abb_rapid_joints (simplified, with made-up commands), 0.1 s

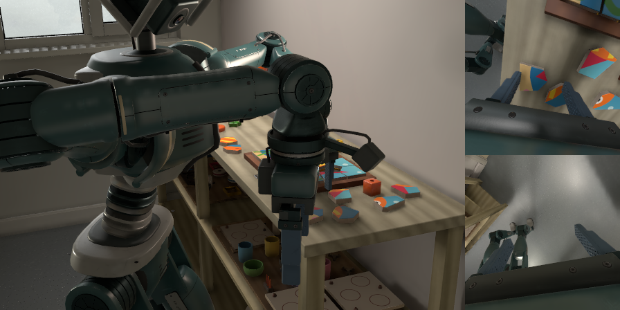R joints -9 109 20 113 -68 92 -151, 357 -394 260, 0 0 -100, 0 -100 0, 110. L joints 104 65 -121 129 -97 73 7, 339 257 69, 0 1 -100, 84 54 0, 74. Torso joints 433. Base. Camera 411 -993 597, -20 92 -33, 98 20 -3
T_ROB_R: MoveAbsJ [-8.9,109.0,20.4,113.1,-68.5,92.3,-151.5], v10, fine, tool0;
T_ROB_R: g_MoveTo 110.0;
T_ROB_L: MoveAbsJ [103.8,64.8,-120.6,129.1,-97.1,72.7,6.6], v10, fine, tool0;
T_ROB_L: g_MoveTo 74.2;
Set_torso [433.1];
Set_base [0.0,0.0,0.0];

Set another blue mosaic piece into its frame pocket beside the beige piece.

T_ROB_L: MoveAbsJ [100.1,59.6,-120.1,128.1,-99.0,70.2,16.1], v300, fine, tool0;
